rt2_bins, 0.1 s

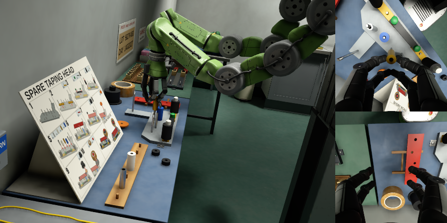R 571 -352 129, -1 0 -100, 0 100 0, 77, tips 18 -46 147, 18 47 147, -18 46 147, -18 -46 147. L 563 -10 116, -1 -1 -100, -70 71 0, 14, tips 19 15 146, 18 -15 146, -18 -5 146, -18 6 145. Base. Camera 416 1180 525, 7 -93 -35, -98 -12 13

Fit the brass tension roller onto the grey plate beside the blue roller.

0 128 128 128 128 128 128 100 128 128 128 128 128 128 128 128 128 128 128 128 128 128 128 128 128 128 255 128 128 128 128 128 128 128 128 128 128 128 128 128 128 128
